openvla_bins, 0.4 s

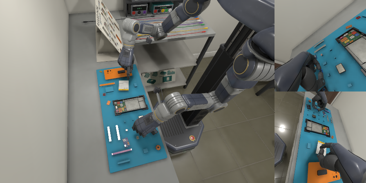R -47 -133 875, 0 41 91, -28 87 -40, 0, tips 33 78 94, 29 110 121, 5 40 64, -10 37 59, -22 38 55. L 23 179 716, -5 57 82, 94 -25 23, 1, tips 17 -34 106, 19 -56 108, 7 -44 69, -10 -41 61, -21 -40 55. Base. Camera 1518, 5 -57 -82

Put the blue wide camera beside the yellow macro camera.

130 124 130 128 128 128 0 128 128 128 128 128 128 128 128 128 128 128 128 128 128 128 95 90 152 127 129 128 1 128 128 128 128 128 128 128 128 128 128 128 128 128 128 128 128 128 128
